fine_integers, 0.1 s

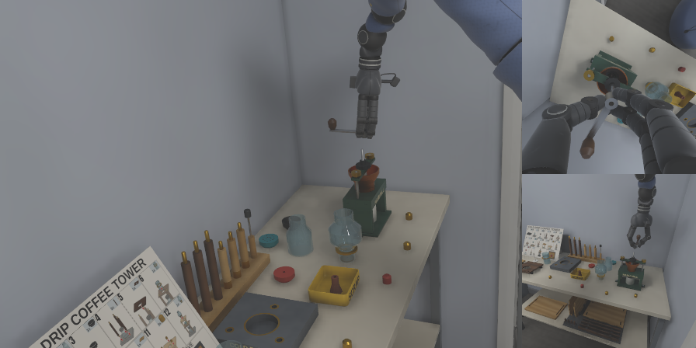R 385 -917 1073, 14 0 -99, 2 100 0, 6, tips 0 -15 174, 15 15 177, -15 12 177. Base. Camera 506 687 1620, 11 -92 -37, -99 -6 -13
38511,-91714,107269,241,30023,-38,602,0,-1503,17442,1517,1480,17711,-1517,1217,17652,0,0,0

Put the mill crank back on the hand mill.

39447,-91177,105666,310,29961,27,0,0,1429,15788,1517,-1116,16511,-1517,-1080,16539,6,3,4
